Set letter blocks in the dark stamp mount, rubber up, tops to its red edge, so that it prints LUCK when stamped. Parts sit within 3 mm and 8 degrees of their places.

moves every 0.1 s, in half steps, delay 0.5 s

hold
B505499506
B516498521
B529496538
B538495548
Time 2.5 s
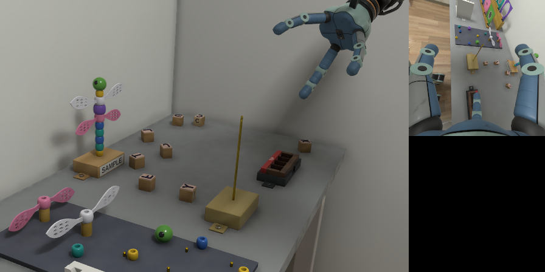C519 R549538460440554441436511576142t500418647i571541647m429541647e601461422

B539495549
B532496540
B516498521
hold
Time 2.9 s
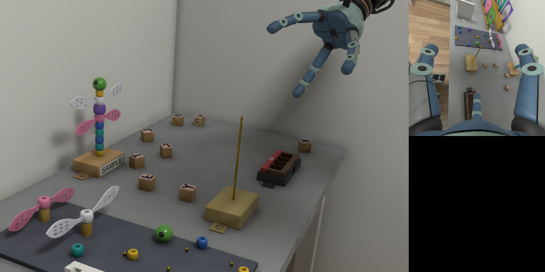C519 R542538461443554438432511572142t500418647i571541647m429541647e596461427

hold
hold
hold
hold
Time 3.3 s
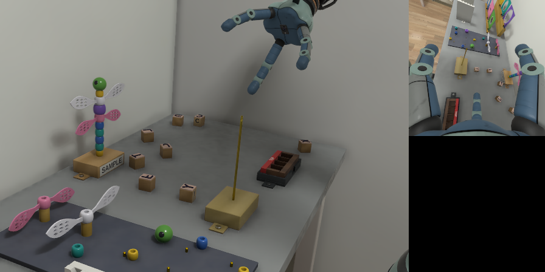C519 R526538463451554431424512564142t500418647i571541647m429541647e584461435

hold
R498500504t500507500i494497500m506497500
R496500512502504499500t500512500i490494500m510494500
R490502529502510499500t500511500i490494500m510494500
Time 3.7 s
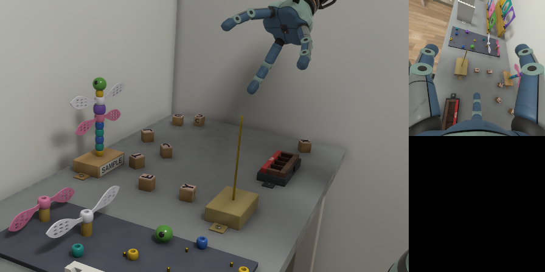C519 R527538462451554432424511564142t500418647i571541647m429541647e585461434

R483506550504514500500t500509499i491495499m509495499
R475516571507520500500t500506500i491495500m509495500
R470528586510528501500t500505500i490495500m510495500
R468544594514532501500t500505500i490494500m510494500
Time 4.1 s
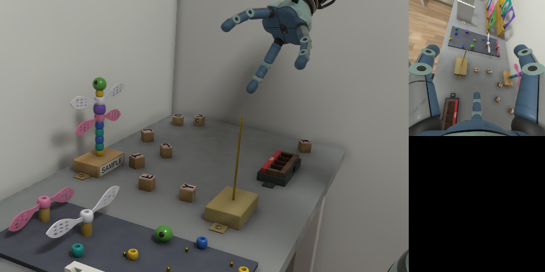C519 R527538463450555433425511565133t500425647i565537647m435537647e585461434

R466556599517534501500t500507500i490494500m510494500
R468566603521536504500t500508500i490494500m510494500
R469570605524538504500t500508500i496498500m504498500
R469570605526540501500t500508500i496498500m504498500
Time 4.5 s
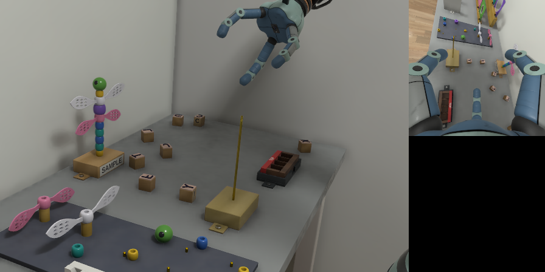C519 R521542478441558443435508576108t500435647i553531647m447531647e582463441

R471568604528540500500t500509500
R469570607528540497500t500499500i496498500m504498500
R472568608526538493500t500510498i482490496m518490496
R473566610525538492500t500505499i495497499m505497499
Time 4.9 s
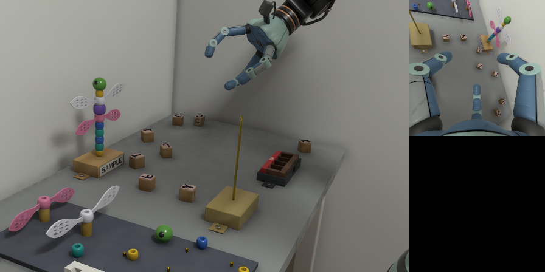C519 R514556502429563469457495590085t500445647i542524647m458524647e579467452

R472562605522536489500t500517498i487492497m513492497
R477548591517530490500t500499501i509505502m491505502
R483536573511524491500
R490520546506516494500
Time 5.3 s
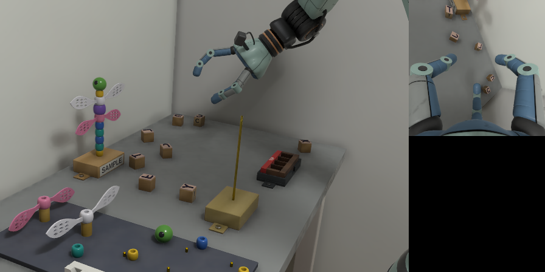C519 R508571526427568502483478596071t500451646i535521646m465521646e575473461

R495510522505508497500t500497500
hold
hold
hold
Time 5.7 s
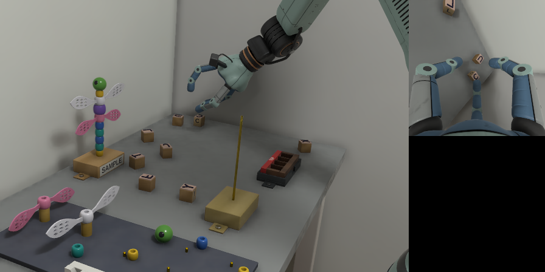C519 R504582547435572526501467594066t500457646i535520647m465520647e569480469

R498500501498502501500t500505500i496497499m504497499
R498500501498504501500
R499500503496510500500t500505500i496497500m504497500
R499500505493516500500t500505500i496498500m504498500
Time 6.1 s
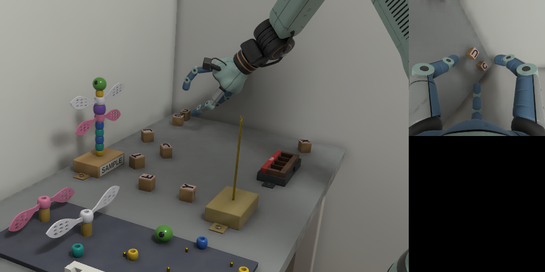C519 R503584550437572529504465594074t500455646i539523647m461523647e568482470

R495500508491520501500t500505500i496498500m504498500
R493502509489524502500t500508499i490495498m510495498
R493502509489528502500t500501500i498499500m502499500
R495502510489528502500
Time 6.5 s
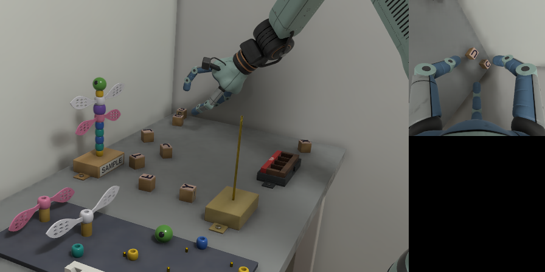C519 R503584550438572531508467594065t500459646i535520646m465520646e568481470

R496502509489528502500
R496504509491530501500
R495504508490530499500
R495504508490530499500
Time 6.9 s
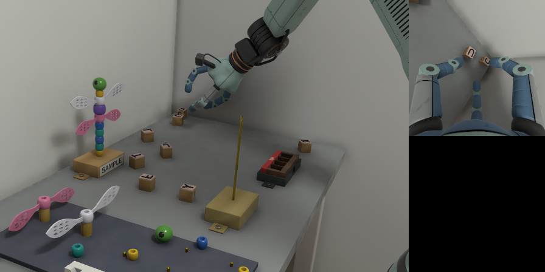C519 R502584552443574536526474593050t500466646i528516646m472516646e566482469

R495504510493530500500
R495504510494532501500
R495504508494532501500
R495502508495530499500
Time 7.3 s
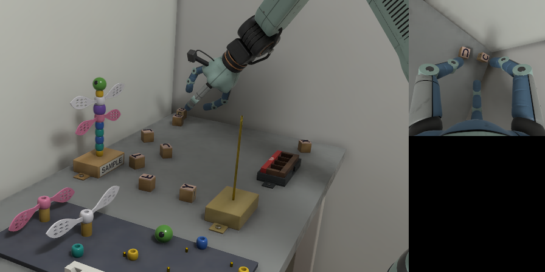C519 R502585554452577542546481587055t500464646i531518646m469518646e564482468

R496502509495530499500
R497504511495532499500
R497504511496532498500
R496502512497534499500
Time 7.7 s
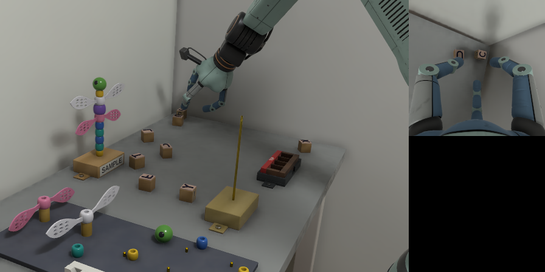C519 R501586557462579548565486575055t500464646i531518646m469518646e561483467

R496502512497534499500
R495502510496532500500
R495502510496532500500
R495502510496532500500
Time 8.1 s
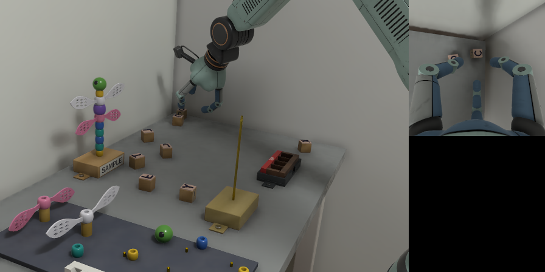C519 R500587559474581552580487559055t500464646i531518646m469518646e558486468

R495504510496532500500
R495504510496530500500
R495504508496526500500
R497504507497522502500
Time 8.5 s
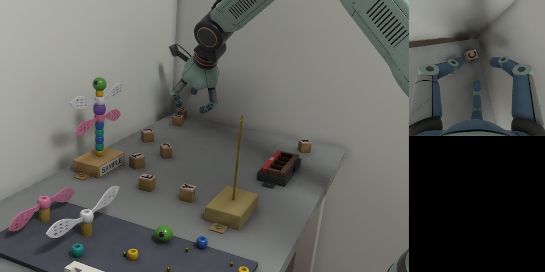C519 R499587561488583554592489538055t500464646i531518646m469518646e554490469

R496502505498516501500
R498500504500508500500
R498500501
hold
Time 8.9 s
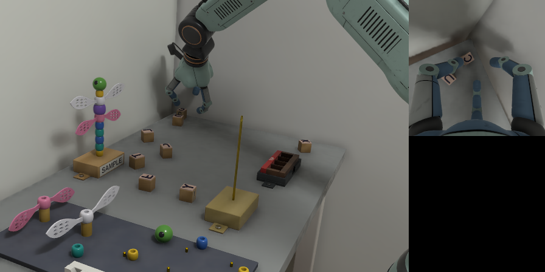C519 R498588564500585553598490516055t500464646i531518646m469518646e550496471

hold
R502494499499498498500
R505490497499492494500
R510488489499478487500
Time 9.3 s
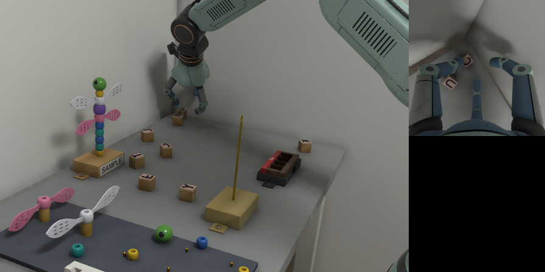C519 R498588564503585552599491508055t500464646i531518646m469518646e548498472

R514490485499464479500
R516494481499450468500
R518498480498440462500
R515500482497436460500
R512500488498434457500
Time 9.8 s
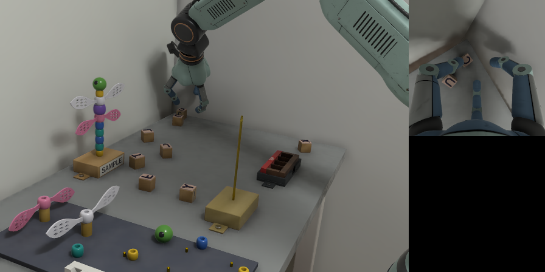C519 R499587564504585552598487514055t500464646i531518646m469518646e549496471

R505500492498430457500
R501500497498432457500
R497500502498432457500
R491500508498430457500
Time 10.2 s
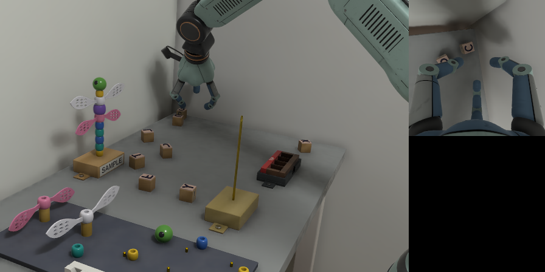C519 R502586559504585552579466550055t500464646i531518646m469518646e551491468

R487500513497430455500
R481500516497432455500
R476500522497434460500
R473502525498434462500
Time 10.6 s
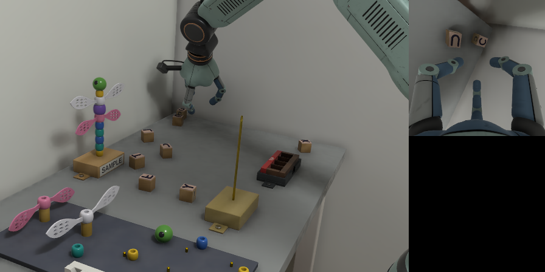C519 R503586558504585552530449581055t500464646i531518646m469518646e551491468

R475504524498444466500
R477506521500456472500
R485508514500472484500
R493508509500488493500
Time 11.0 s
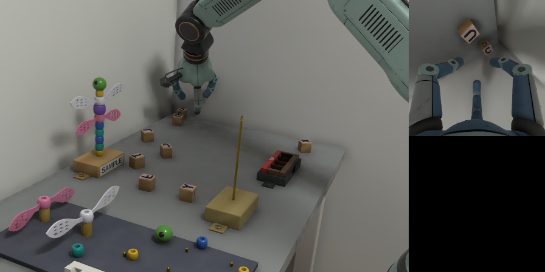C519 R500585561504585552468452582055t500464646i531518646m469518646e549495470

R498506504501496497500
hold
R500500500500500500500
hold
